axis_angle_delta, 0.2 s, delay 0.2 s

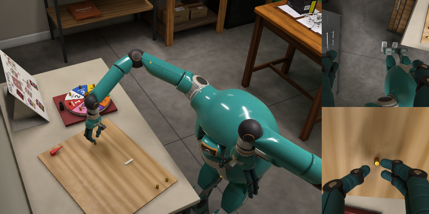R 478 -479 59, 3 -2 -100, 97 25 2, 18, tips 0 -18 146, 12 17 147, -12 17 147. L 330 290 411, 0 0 -100, 0 -100 0, 126, tips 0 75 145, 12 -74 147, -12 -74 147. Base. Camera 1036 724 1426, -47 -58 -67, -79 61 3

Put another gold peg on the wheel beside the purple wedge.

right position: 0.0 0.1 -0.1; rotation: 0.92 0.34 0.20 0.8; gripper: 1.8; thumb: 0.0 0.0 0.0; index: 0.0 0.1 0.0; middle: 0.0 0.0 0.0
left position: 0.0 0.0 0.0
